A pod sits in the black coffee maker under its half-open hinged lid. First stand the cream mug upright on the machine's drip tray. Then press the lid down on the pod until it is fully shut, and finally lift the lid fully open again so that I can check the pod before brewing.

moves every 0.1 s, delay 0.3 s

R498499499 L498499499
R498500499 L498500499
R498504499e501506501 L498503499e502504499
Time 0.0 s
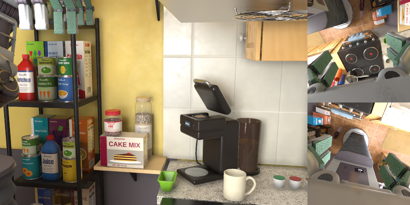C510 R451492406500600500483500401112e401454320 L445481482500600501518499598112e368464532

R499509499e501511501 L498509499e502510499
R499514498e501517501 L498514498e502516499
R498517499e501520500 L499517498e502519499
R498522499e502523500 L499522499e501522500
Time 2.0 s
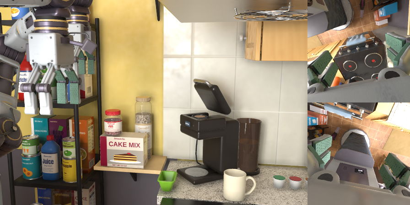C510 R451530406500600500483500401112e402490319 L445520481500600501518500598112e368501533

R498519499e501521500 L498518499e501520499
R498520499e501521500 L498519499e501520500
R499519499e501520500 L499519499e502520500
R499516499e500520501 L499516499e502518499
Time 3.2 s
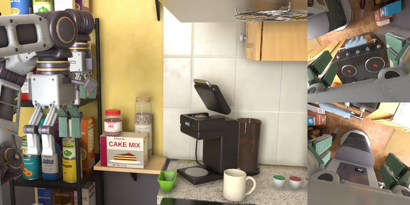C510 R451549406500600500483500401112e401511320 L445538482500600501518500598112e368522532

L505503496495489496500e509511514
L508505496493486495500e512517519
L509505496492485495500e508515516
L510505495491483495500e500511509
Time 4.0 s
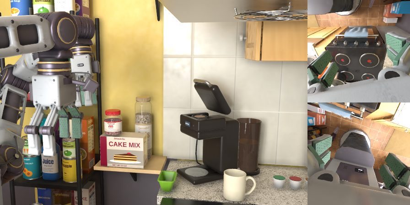C510 R451549406500600500483500401112e402511320 L451542480511599487489514598112e371528539

L513507497491484495500e497510508
L514507497491484495500e503514512
L514508497491483496500
L515508497491483496500
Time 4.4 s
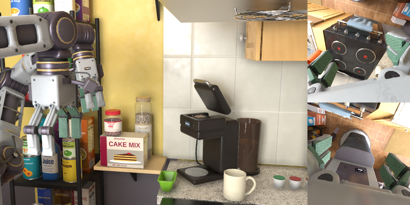C510 R451549406500600500483500401112e401511320 L456545478522595479466527590112e368531541

L515508497491484496500
R498499498 L516509498491484497500
L517510499490483497500
L519510500490483497500
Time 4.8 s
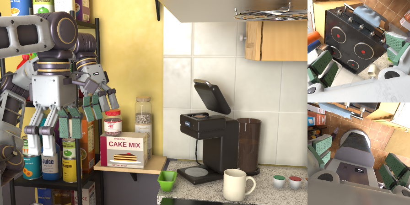C510 R451549406500600500483500401112e402511320 L463549478533590473447542574112e367536544

L520511500490484497500
L521512500489484498500e503504503
L522513500489484498500e507505505
L523514500489484499500
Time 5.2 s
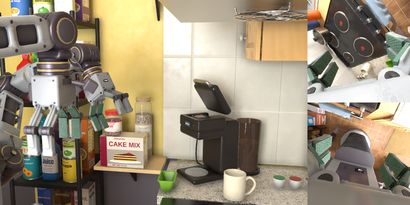C510 R451549406500600500483500401112e402511320 L472554477544584469433553552112e365537544

L524514501489485499500
L526515502488485500500
L528517502487485500500
L530518503487486500500
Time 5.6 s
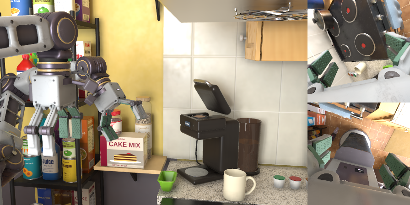C510 R451549406500600500483500401112e402511320 L482560478553578467425561525112e366537545

L531519504487486501500e516490495
L532520505486486501500e519490496
L533520506486487501500e522492498
L533520508486487501500
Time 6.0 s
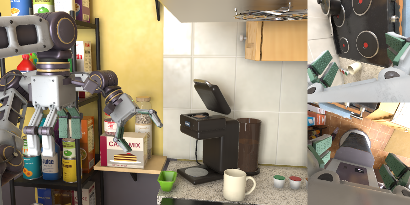C510 R451549406500600500483500401112e402511320 L496568479559572464422562496112e370534544

L532521508486487501500
L530519509486487500500
L529518510486486500500
L527517512486486499500
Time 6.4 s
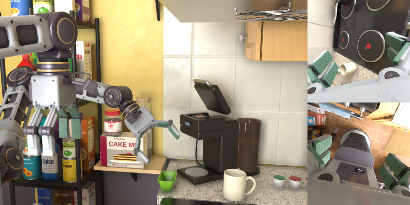C510 R451549406500600500483500401112e401511320 L510577482565566462424556467112e379531542

L525517513487486498500
L523516514487485498500
L522514515488485498500
L520513516488485498500
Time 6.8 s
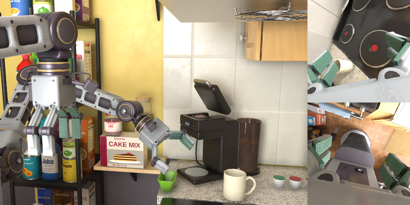C510 R451549406500600500483500401112e401511320 L523586486572558462433546442112e388530542

L518513517488485497500
L516513518489485497500
L515511519489484496500
L514510520489484496500e522491483
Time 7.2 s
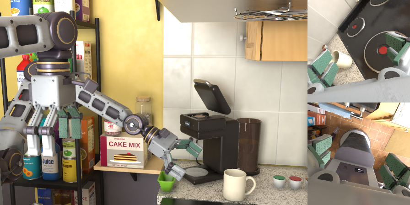C510 R451549406500600500483500401112e401511320 L533593493581550469449533421112e396525537

L512510520490484496500e521496488
L510509521490483496500e519501493
L508508522491483496500e516505499
L506508522491484496500e514509505
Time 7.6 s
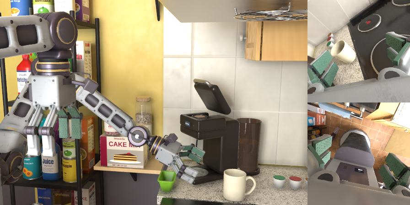C510 R451549406500600500483500401112e401511320 L540599502589542481471520407112e404521530

L505508522491484496500e513512508
L504506518493486496500e510514510
L502504513495490497500e507513510
L500500507498494498500e504508506
